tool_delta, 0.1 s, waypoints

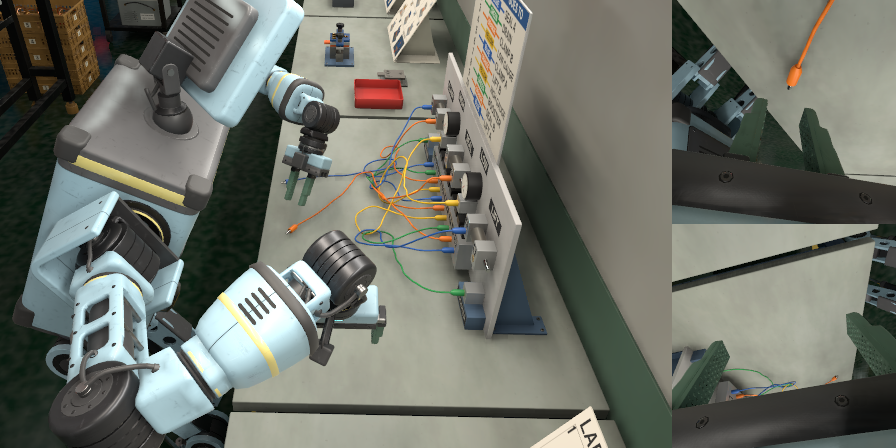R 15 673 609, 0 94 33, -100 0 1, 110. L -82 829 1197, -29 86 -42, 83 1 -55, 32. Base. Camera 912, 1 60 80, 100 -2 0

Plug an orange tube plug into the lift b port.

R499500500500500501500 L501499500500500500500 B499491500
